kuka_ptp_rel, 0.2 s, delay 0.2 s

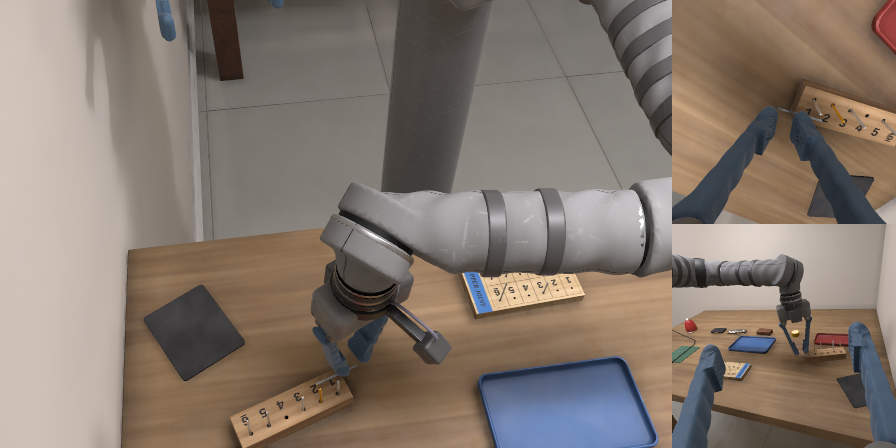R joints 29 31 -36 126 -100 55 -51, 399 69 294, 2 100 -7, 100 -2 2, 124. L joints 30 75 -39 112 107 -101 -23, 433 433 58, 5 -5 -100, 99 10 5, 15. Camera 638 745 818, -30 -51 -80, -87 50 1

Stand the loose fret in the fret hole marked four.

L: PTP_REL {A1 -5.23, A2 7.05, A3 -2.64, A4 4.37, A5 -11.21, A6 19.26, A7 17.83}
